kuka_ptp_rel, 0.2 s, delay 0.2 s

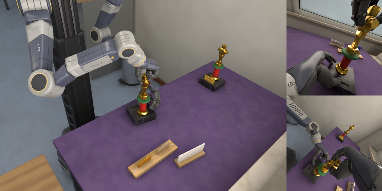R joints 26 52 -62 94 71 -84 -33, 439 -3 219, -1 -1 -100, 8 100 -1, 21, tips 15 30 124, 24 65 125, 7 66 125, -10 40 61, -21 40 55. L joints 30 -20 -25 91 67 -34 -26, 428 33 50, 25 -79 -56, -97 -23 -12, 51, tips 15 -14 124, 24 -80 126, 6 -80 125, -10 -40 66, -21 -39 60. Torso joints 665. Base. Camera 909 -579 774, -48 59 -65, 75 66 5

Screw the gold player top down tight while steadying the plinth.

R: PTP_REL {A1 -3.88, A2 -2.92, A3 -1.47, A4 5.57, A5 -19.35, A6 -5.84, A7 26.71}
R: GRIP(6.0)
R: SET_ring({ring_x 0.1, ring_y 0.8, ring_z -1.2})
L: PTP_REL {A1 0.00, A2 -0.03, A3 -0.01, A4 0.11, A5 -0.13, A6 -0.02, A7 0.14}
L: GRIP(52.5)
